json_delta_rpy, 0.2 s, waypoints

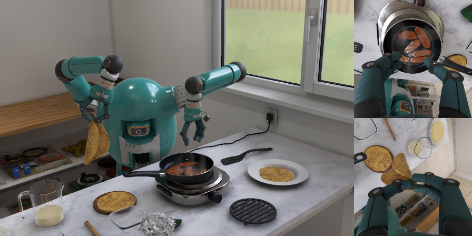R 549 -169 1152, 6 -44 -90, 13 -89 44, 0, tips 0 -6 128, 12 6 129, -12 7 129. L 470 225 1020, -5 -5 -100, 66 -75 0, 45, tips 0 32 145, 12 -30 146, -12 -30 146. Base. Camera 2057 53 1662, -94 7 -32, 8 100 -3

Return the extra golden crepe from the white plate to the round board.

{"right": {"position": {"x": -0.3, "y": -0.4, "z": 0.2}, "rotation": {"roll": 0.0, "pitch": 0.2, "yaw": -0.2}, "thumb": {"thumb_x": 0.0, "thumb_y": 2.6, "thumb_z": -1.5}, "index": {"index_x": 0.0, "index_y": -1.0, "index_z": -0.8}, "middle": {"middle_x": 0.0, "middle_y": -2.7, "middle_z": -1.3}}, "left": {"position": {"x": -0.1, "y": -0.3, "z": 0.6}, "rotation": {"roll": 0.3, "pitch": 0.1, "yaw": -0.7}, "thumb": {"thumb_x": 0.0, "thumb_y": -0.3, "thumb_z": 0.0}, "index": {"index_x": 0.0, "index_y": 0.2, "index_z": 0.4}, "middle": {"middle_x": 0.0, "middle_y": -0.3, "middle_z": 0.0}}, "base": {"forward": -0.2, "left": 0.0, "turn_left": -0.1}}
